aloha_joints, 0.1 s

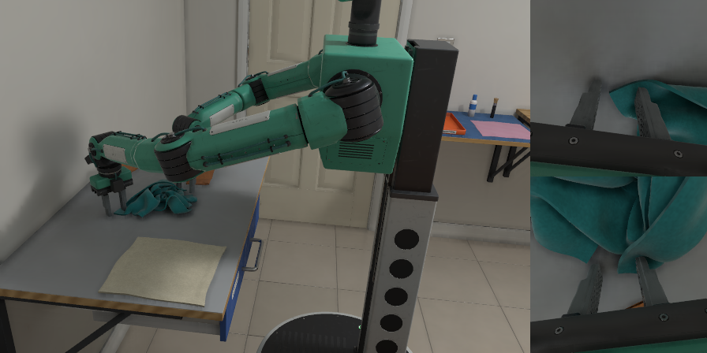R joints 63 36 -85 99 63 -81 -12, 562 -153 820, 5 -1 -100, 97 -25 5, 38. L joints 70 5 -85 45 77 -78 0, 727 28 814, -4 -4 -100, -65 -75 6, 38. Torso joints 679. Base. Camera 155 1264 1523, 9 -91 -41, -99 -12 4
[1.224, 0.080, -1.481, 0.788, 1.339, -1.369, -0.004, 0.35, 1.092, 0.631, -1.482, 1.732, 1.102, -1.422, -0.203, 0.35, 0.679, 0.000, 0.000, 0.000]

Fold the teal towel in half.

[1.222, 0.080, -1.482, 0.785, 1.337, -1.367, -0.006, 0.35, 1.089, 0.630, -1.483, 1.727, 1.100, -1.418, -0.205, 0.35, 0.679, 0.000, 0.000, 0.000]
